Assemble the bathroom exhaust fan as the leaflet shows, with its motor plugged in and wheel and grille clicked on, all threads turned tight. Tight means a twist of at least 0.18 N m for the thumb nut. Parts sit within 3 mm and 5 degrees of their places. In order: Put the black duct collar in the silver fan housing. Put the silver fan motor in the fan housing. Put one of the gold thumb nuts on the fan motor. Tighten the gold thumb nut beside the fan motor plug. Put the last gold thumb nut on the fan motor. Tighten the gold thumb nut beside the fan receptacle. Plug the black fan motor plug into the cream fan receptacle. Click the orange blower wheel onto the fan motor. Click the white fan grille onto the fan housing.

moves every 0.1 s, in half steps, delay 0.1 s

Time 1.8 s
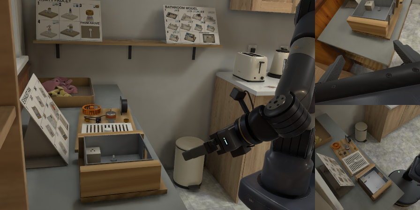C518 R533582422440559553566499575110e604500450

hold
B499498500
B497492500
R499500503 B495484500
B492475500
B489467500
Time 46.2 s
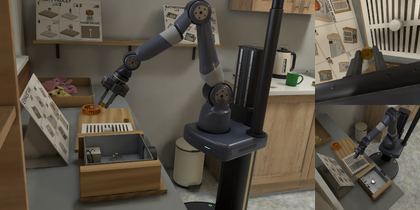C518 R451605561447585492579552532025e545504578

R527482389514446519500
R530490389520442506500
R534496392527440490500
R536502392532436483500
R537506397532436480500
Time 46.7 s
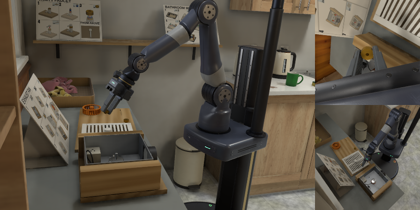C518 R460602529454586479542542580025e549503570

R537510397532436480500
R536512399529438479500
R536514399528436480500
R538516398528434480500
R537516401526436481500
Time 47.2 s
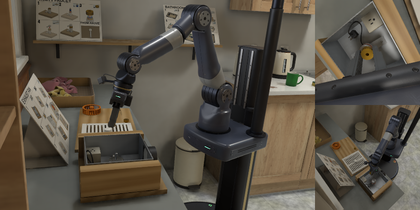C518 R469605504479597485496515599025e542508558

R537518401525436480500
R533526409522440482500
R528540424517448485500
R516560454508470490500
R507576481502490496500
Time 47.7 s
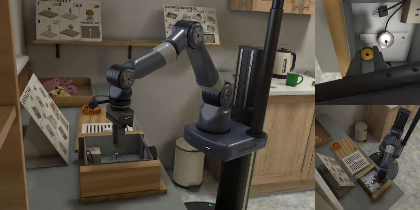C518 R477616479500600500446500584025e531526535

R503574498
R502562503498500501500
R500544504
R499530503
R501518502
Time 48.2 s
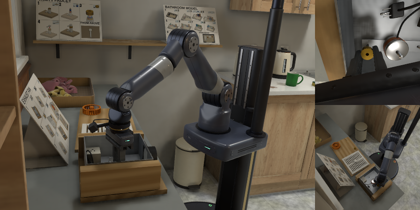C518 R477630479500600500445500584025e528530532

R501514502
hold
hold
hold
hold
hold
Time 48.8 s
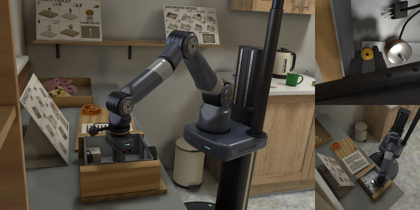C518 R477633479500600500445500584025e528532531

R500498504
R499498506
hold
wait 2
R506504501
R508510502
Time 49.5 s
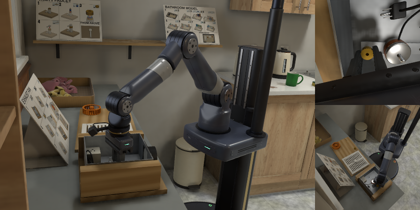C518 R477633479500600500445500584025e527532531

R507512503
R504510502
R501508502
R501508502
R501512502
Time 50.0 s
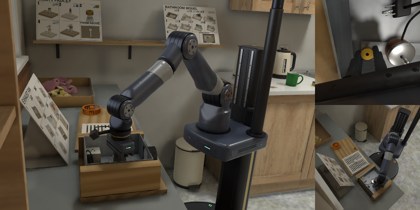C518 R478636479500600500445500584025e527532531

R501512502
R501508502
hold
hold
R503502501500550500500
R503502501500600500500
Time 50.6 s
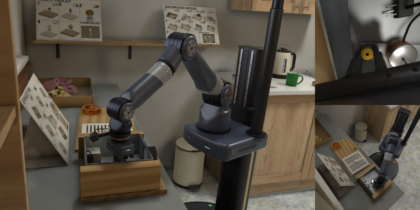C518 R478638479500600500449500586025e527534530

R503502501500618500500
R501502502500618500500
R501502502500620500500
R502502503500622500500
R502502503500622500500
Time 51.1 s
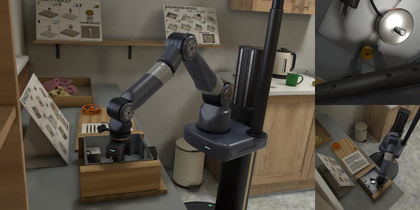C518 R478638479500600500542500591025e527534530

R502502503500622500500
R502502503500624500500
R503502505500622500500
R505502504500622500500
R505502504499622498500
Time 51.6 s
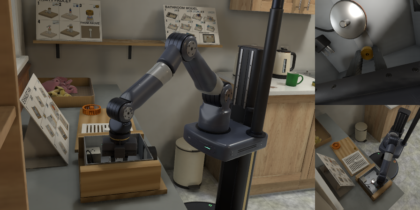C518 R478638479500600500599500490025e527534530

R505502504499622498500
R505502504499622498500
R505502504499620498500
R507502503499622498500
R507502503499622498500
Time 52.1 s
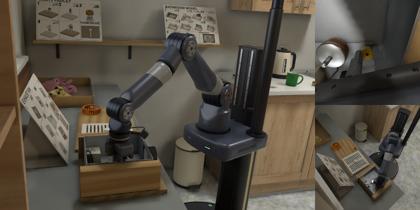C518 R477638479500600500544500410025e527534530

R507500503499622498500
R507500503499622498500
R506500501499622498500
R506500501499622498500
R506500501497622499500
